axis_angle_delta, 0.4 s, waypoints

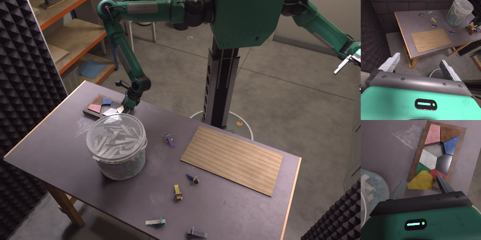R 306 -652 92, -8 -55 -83, -99 14 1, 81. L 556 316 386, 34 -70 -63, -88 -47 5, 110. Base. Camera 1322 -503 1149, -65 10 -76, 15 99 0

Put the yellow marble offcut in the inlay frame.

right position: -5.0 -6.9 -0.3; rotation: -0.01 0.02 -1.00 21.9; gripper: 7.7
left position: 0.0 0.0 0.0
base: 0.0 0.0 0.0
